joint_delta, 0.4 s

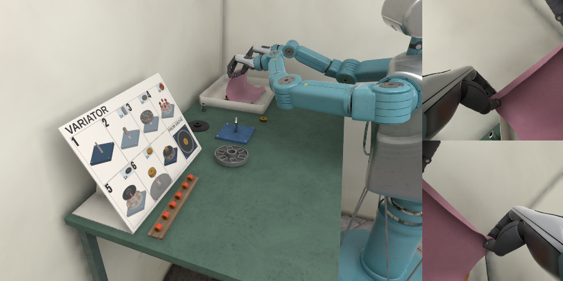R joints 81 14 -35 57 29 -36 11, 846 -150 143, 60 16 -79, 76 19 62, 0, tips 16 33 124, 18 46 124, 5 45 125. L joints 95 1 -74 59 0 -73 77, 796 45 144, 60 16 -79, -76 -20 -62, 0, tips 14 -36 124, 18 -48 125, 4 -44 124. Torso joints 160. Base. Camera -22 1084 565, 58 -64 -50, -74 -67 0

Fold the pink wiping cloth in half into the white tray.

R492483495446502557482500t501513496i501490496m500496498 L479489493458477538521501t503487496i502511495m500503498
